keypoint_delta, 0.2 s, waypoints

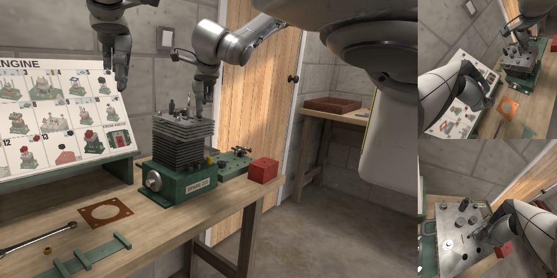R -19 167 811, 0 100 0, -4 0 100, 1, tips 17 38 134, 17 64 135, 6 47 80, -11 44 71. L -187 71 610, 0 100 0, 20 0 -98, 11, tips 15 -31 134, 17 -70 136, 6 -47 80, -11 -43 71. Base. Camera 422, 2 29 96, 100 -6 0

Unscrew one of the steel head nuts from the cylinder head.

R501500501507499506493499494t501513496i501489496m500500497r500500498 L501499500500501500500501500t500500501i500500500m500500500r500500500 B500500500
